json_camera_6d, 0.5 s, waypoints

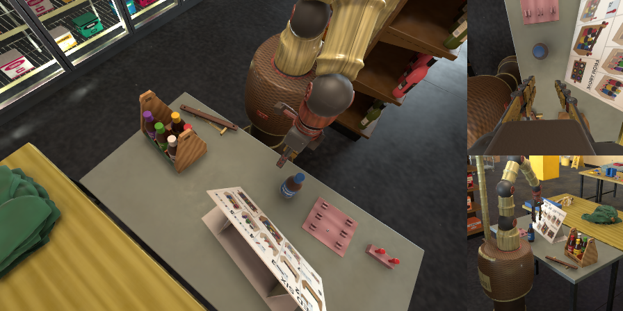R 162 4 649, -6 43 90, -65 67 -36, 46. Base. Camera 812, 6 -44 -89
{"arm": {"position": [0.162, 0.004, 0.649], "rotation": [0.757, 0.610, -0.236, -0.650, 0.668, -0.362], "gripper": 0.046}, "base": [0.000, 0.000, 0.000]}

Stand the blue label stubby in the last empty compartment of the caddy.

{"arm": {"position": [0.230, 0.054, 0.665], "rotation": [0.764, 0.599, -0.242, -0.643, 0.675, -0.362], "gripper": 0.046}, "base": [0.000, 0.000, 0.000]}
